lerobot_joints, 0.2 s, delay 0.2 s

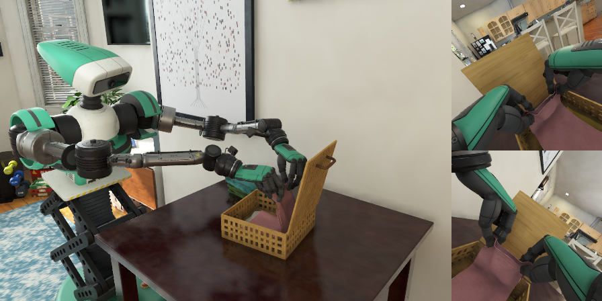R joints 102 -6 -94 50 29 -37 72, 752 183 894, 48 23 -85, 80 28 53, 0, tips 14 39 125, 25 50 125, 7 52 126, -10 43 56, -22 41 51. L joints 81 47 -49 73 75 -52 5, 739 275 894, 20 -25 -95, -95 20 -26, 0, tips 17 -39 124, 25 -52 126, 3 -44 124, -10 -43 56, -22 -42 51. Torso joints 139. Camera 1264 -603 1352, -63 71 -32, 75 66 -3
{"right_j1.pos": 102.2, "right_j2.pos": -6.5, "right_j3.pos": -93.6, "right_j4.pos": 49.5, "right_j5.pos": 28.7, "right_j6.pos": -37.1, "right_j7.pos": 71.8, "right_grip.pos": 0, "right_thumb_x.pos": 14.1, "right_thumb_y.pos": 39.3, "right_thumb_z.pos": 124.9, "right_index_x.pos": 25.3, "right_index_y.pos": 49.5, "right_index_z.pos": 125.5, "right_middle_x.pos": 6.8, "right_middle_y.pos": 51.7, "right_middle_z.pos": 125.7, "right_ring_x.pos": -9.7, "right_ring_y.pos": 42.8, "right_ring_z.pos": 56.0, "right_little_x.pos": -21.7, "right_little_y.pos": 41.5, "right_little_z.pos": 51.0, "left_j1.pos": 80.6, "left_j2.pos": 47.5, "left_j3.pos": -49.1, "left_j4.pos": 72.5, "left_j5.pos": 74.5, "left_j6.pos": -52.3, "left_j7.pos": 5.2, "left_grip.pos": 0, "left_thumb_x.pos": 16.8, "left_thumb_y.pos": -38.6, "left_thumb_z.pos": 124.4, "left_index_x.pos": 25.4, "left_index_y.pos": -52.2, "left_index_z.pos": 125.7, "left_middle_x.pos": 3.1, "left_middle_y.pos": -44.2, "left_middle_z.pos": 124.1, "left_ring_x.pos": -10.0, "left_ring_y.pos": -43.1, "left_ring_z.pos": 56.0, "left_little_x.pos": -21.8, "left_little_y.pos": -41.6, "left_little_z.pos": 51.1, "t1.pos": 139.1}

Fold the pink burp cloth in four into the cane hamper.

{"right_j1.pos": 102.2, "right_j2.pos": -3.3, "right_j3.pos": -93.5, "right_j4.pos": 55.3, "right_j5.pos": 32.5, "right_j6.pos": -38.8, "right_j7.pos": 68.4, "right_grip.pos": 0, "right_thumb_x.pos": 16.7, "right_thumb_y.pos": 59.9, "right_thumb_z.pos": 117.0, "right_index_x.pos": 21.0, "right_index_y.pos": 39.6, "right_index_z.pos": 120.9, "right_middle_x.pos": 5.5, "right_middle_y.pos": 42.1, "right_middle_z.pos": 120.5, "right_ring_x.pos": -9.8, "right_ring_y.pos": 43.0, "right_ring_z.pos": 55.8, "right_little_x.pos": -21.1, "right_little_y.pos": 40.6, "right_little_z.pos": 51.7, "left_j1.pos": 78.4, "left_j2.pos": 49.8, "left_j3.pos": -48.6, "left_j4.pos": 76.2, "left_j5.pos": 76.3, "left_j6.pos": -53.4, "left_j7.pos": 4.8, "left_grip.pos": 0, "left_thumb_x.pos": 17.0, "left_thumb_y.pos": -56.9, "left_thumb_z.pos": 117.3, "left_index_x.pos": 21.7, "left_index_y.pos": -42.0, "left_index_z.pos": 121.6, "left_middle_x.pos": 4.8, "left_middle_y.pos": -38.4, "left_middle_z.pos": 120.7, "left_ring_x.pos": -10.1, "left_ring_y.pos": -43.3, "left_ring_z.pos": 55.8, "left_little_x.pos": -21.2, "left_little_y.pos": -40.8, "left_little_z.pos": 51.4, "t1.pos": 139.1}
